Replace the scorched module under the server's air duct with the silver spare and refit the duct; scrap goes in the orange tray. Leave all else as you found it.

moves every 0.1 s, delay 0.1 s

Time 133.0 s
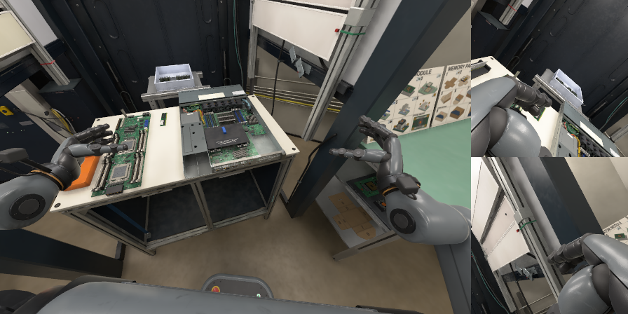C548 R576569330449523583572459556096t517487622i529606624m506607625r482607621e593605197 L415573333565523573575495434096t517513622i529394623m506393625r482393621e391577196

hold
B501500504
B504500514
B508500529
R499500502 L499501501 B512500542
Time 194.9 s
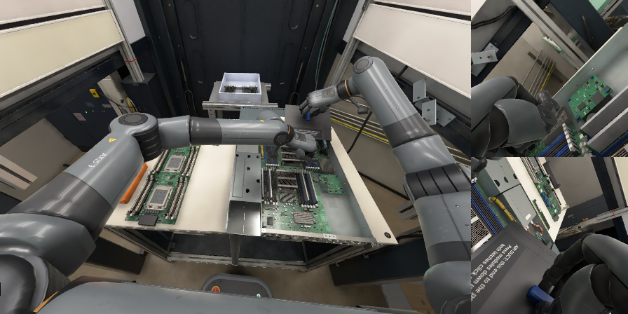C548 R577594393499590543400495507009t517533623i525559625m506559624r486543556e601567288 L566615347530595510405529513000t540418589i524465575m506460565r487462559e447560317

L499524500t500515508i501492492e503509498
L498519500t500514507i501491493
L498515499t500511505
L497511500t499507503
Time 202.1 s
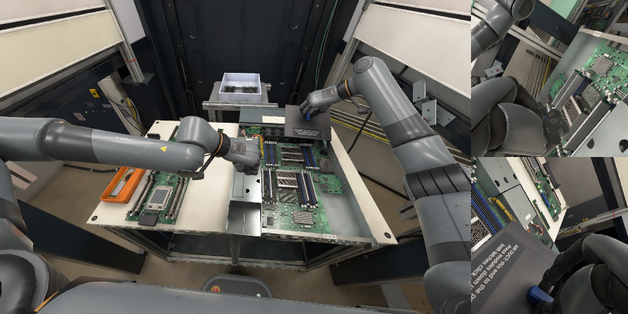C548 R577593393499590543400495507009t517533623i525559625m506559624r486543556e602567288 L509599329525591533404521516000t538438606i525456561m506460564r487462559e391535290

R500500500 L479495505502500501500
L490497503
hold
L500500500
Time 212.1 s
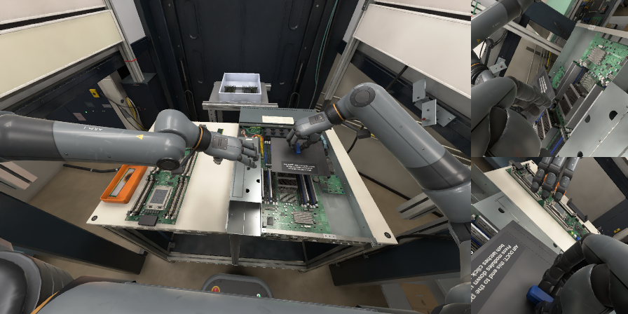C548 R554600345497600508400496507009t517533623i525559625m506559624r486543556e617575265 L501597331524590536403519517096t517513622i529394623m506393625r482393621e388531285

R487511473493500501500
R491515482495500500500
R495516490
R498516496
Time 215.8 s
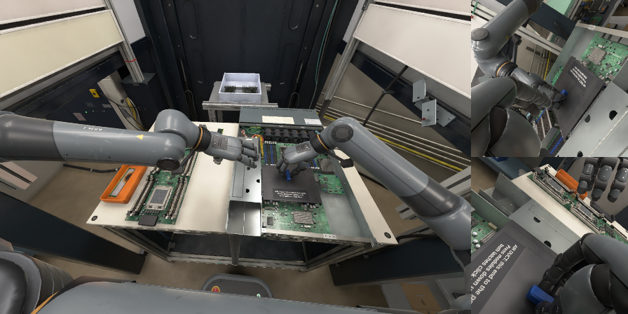C548 R548618333497600498400497507009t516534623i525559625m506559624r486543556e617581259 L501597331524590536403519517096t517513622i529394623m506393625r482393621e388531285

R500505500
R500504500
hold
hold
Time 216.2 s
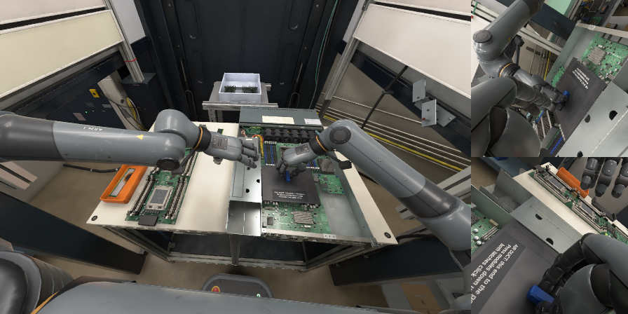C548 R548619333497600498400497507010t517533623i525559625m506559624r486543556e616582259 L501597331524590536403519517096t517513622i529394623m506393625r482393621e388531285

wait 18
Rt503513496i500493498
Rt501506498i500497499m500497499
Rt499500500i500501500m500501500
Rt500499500
Rt500499500i500502500m500502500
Rt500498500i500502500m500502500
Rt500497500i500503500m500503500
Rt500493500i501506500m500506500r500498504
Rt500492500r500499505
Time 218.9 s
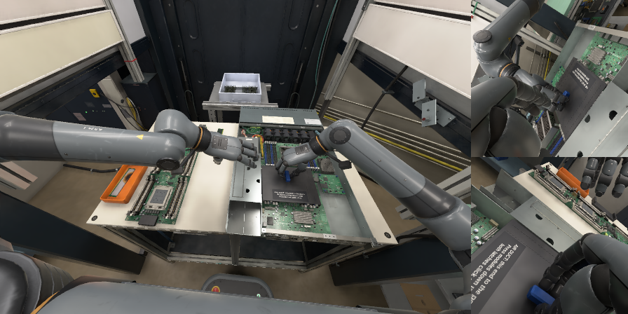C548 R548619333497600498400497507017t516530623i525564625m506564624r486543557e617582259 L501597331524590536403519517096t517513622i529394623m506393625r482393621e388531285

R500500500t501492500r500499505
Rr500499506
Rt501496501
Rt500496501i500502500m500502500r500499504
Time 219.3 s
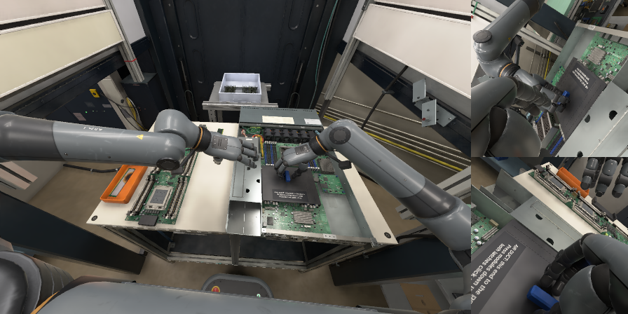C548 R548619333497600498400497507028t517523623i525567625m506567624r487541564e616582259 L501597331524590536403519517096t517513622i529394623m506393625r482393621e388531285

R500493500t500491500i501507500m500508500
R500482499t500484499i501513500m500513500
R501473498501500501500t500485499i502516500m500516500
R502469496504499501500t500486500i502517500m500517500
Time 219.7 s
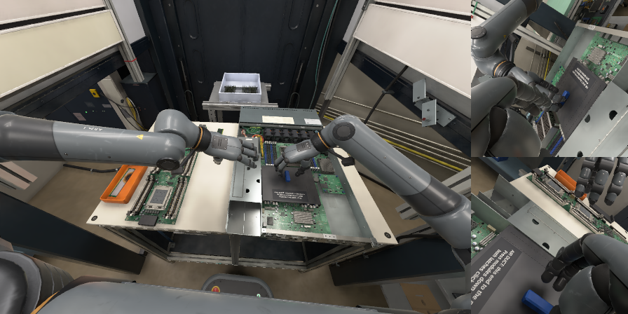C548 R548612333497600499400497507054t517510623i527580625m506580624r487540566e617579260 L501597331524590536403519517096t517513622i529394623m506393625r482393621e388531285

R505469491509499502500t500492501
R507470487513500503500
R508472485515500504500
R509474483516500504500e513490462
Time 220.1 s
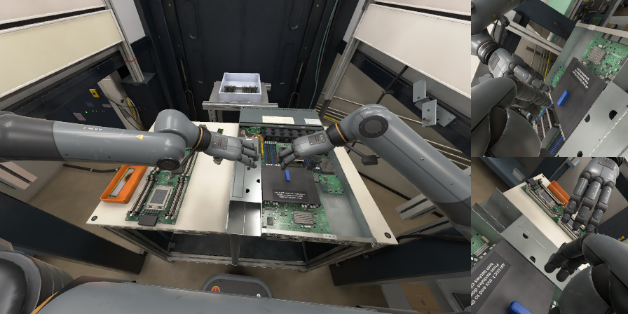C548 R551599329493598517401492506073t517501624i528591625m506591624r487540566e623575249 L501597331524590536403519517096t517513622i529394623m506393625r482393621e388531285

R509476484517500504500
R508478485516500504500
R507482488513500503500
R505488492509499502500
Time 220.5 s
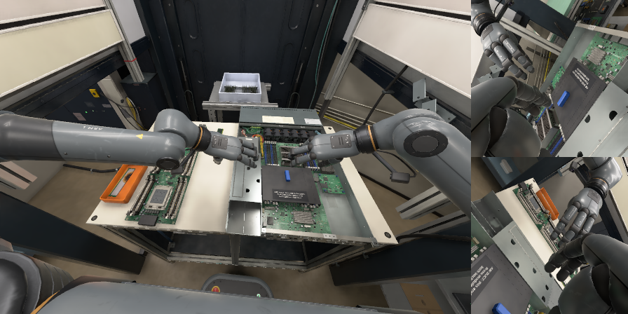C548 R554588323488591540401485503073t517501624i528591625m506591624r487540566e625575233 L501596331524590536403519517096t517513622i529394623m506393625r482393621e388531285

R503494496505499501500
R501498499
hold
hold
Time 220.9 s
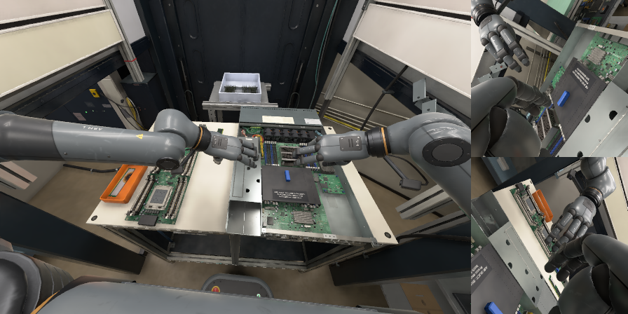C548 R555587322486589544401484502073t517501624i528591625m506591624r487540566e624577230 L501596331524590536403519517096t517513622i529394623m506393625r482393621e388531285

hold
hold
hold
hold
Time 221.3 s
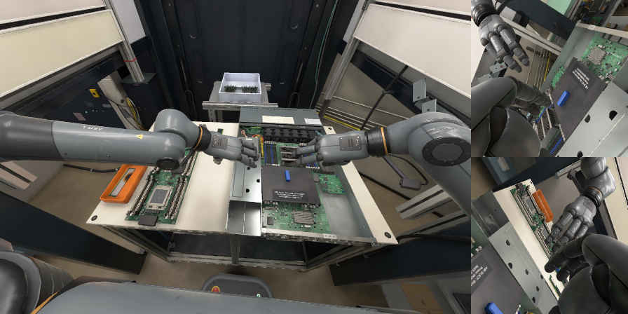C548 R555587322486589544401484502073t517501624i528591625m506591624r487540566e624577231 L501596331524590536403519517096t517513622i529394623m506393625r482393621e388531285

hold
hold
hold
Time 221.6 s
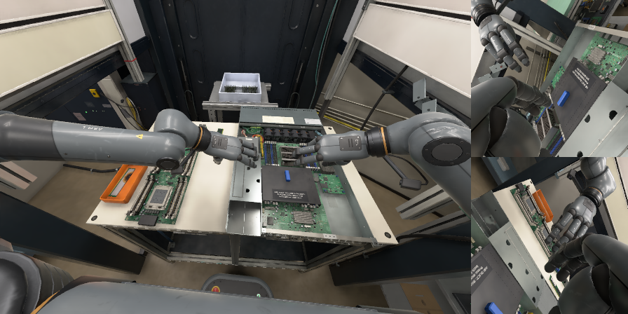C548 R555587322486589544401484502073t517501624i528591625m506591624r487540566e624577231 L501596331524590536403519517096t517513622i529394623m506393625r482393621e388531285

hold
hold
hold
hold
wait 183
done
